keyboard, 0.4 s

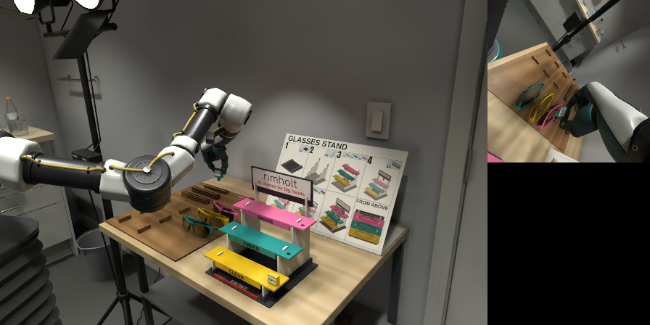R -95 364 1045, 14 96 22, -82 -1 57, 11, tips 15 29 124, 15 65 125, 7 45 63, -10 42 56, -22 42 51. Base. Camera 582, -2 31 95, 100 5 0

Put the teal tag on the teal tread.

> d1 s1 x11 B -60 -49 -2.4
